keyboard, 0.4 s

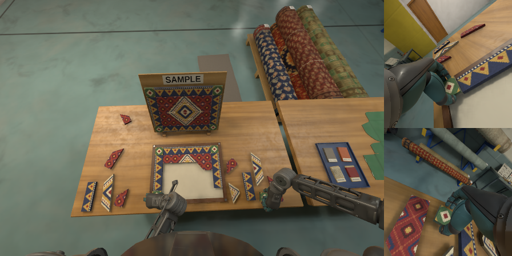R 410 806 -105, 0 100 0, -17 0 -99, 55, tips 14 11 124, 24 81 125, 6 82 125, -10 40 66. L -196 791 -93, -12 99 -2, 99 12 5, 45, tips 15 -16 124, 24 -76 125, 6 -76 125, -10 -43 55. Base. Head 0 69. Camera 1628, 0 93 36, 100 0 0

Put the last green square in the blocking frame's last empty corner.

R> f5 L> f8 x15
